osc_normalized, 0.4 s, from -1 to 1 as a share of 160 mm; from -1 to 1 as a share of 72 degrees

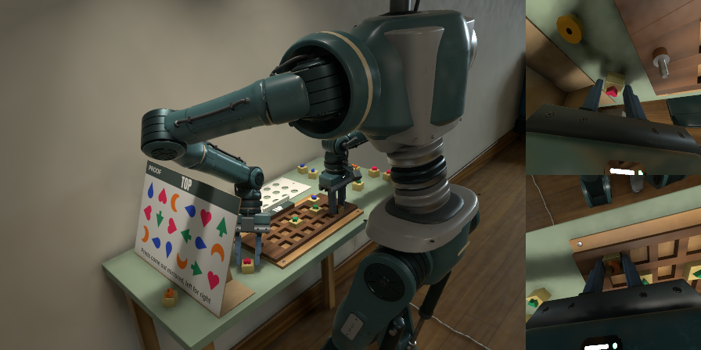R 268 -114 35, -1 0 -100, 2 100 0, 32. L 292 238 31, -22 36 -91, -72 -69 -10, 37. Base. Camera -373 764 628, 68 -62 -40, -70 -71 -9

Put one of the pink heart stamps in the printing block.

[0.000, -0.001, 0.030, 0.000, 0.000, 0.000, 0.21, 0.007, -0.012, 0.024, 0.000, 0.000, 0.000, 0.56, 0.000, 0.000, 0.000]
